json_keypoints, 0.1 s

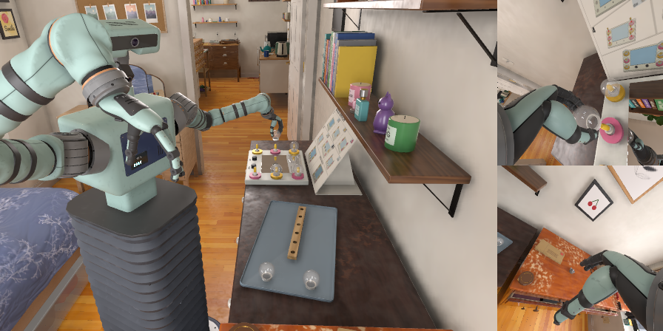R 452 -329 494, 0 0 -100, 100 0 0, 81, tips 13 -10 103, 18 89 104, 3 90 105. L 158 785 132, 0 -1 -100, -26 -97 1, 41, tips 13 -12 105, 18 -65 105, 3 -65 105. Base. Camera 810 -661 713, -44 79 -43, 88 48 -2
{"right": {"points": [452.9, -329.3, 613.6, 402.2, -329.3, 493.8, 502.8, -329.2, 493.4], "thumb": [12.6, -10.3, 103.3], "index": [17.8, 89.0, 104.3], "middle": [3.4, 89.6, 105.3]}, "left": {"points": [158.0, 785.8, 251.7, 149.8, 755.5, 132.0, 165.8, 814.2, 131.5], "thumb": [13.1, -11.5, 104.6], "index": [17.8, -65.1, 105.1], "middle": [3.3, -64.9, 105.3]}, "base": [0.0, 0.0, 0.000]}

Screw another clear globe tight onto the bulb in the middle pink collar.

{"right": {"points": [452.7, -329.3, 613.6, 402.0, -329.2, 493.8, 502.6, -329.0, 493.5]}, "left": {"points": [158.4, 785.0, 247.4, 152.2, 761.8, 127.6, 164.3, 806.3, 127.2], "thumb": [13.8, -22.9, 103.4], "index": [17.5, -57.6, 104.2], "middle": [3.5, -60.4, 104.3]}, "base": [0.1, -0.1, 0.000]}
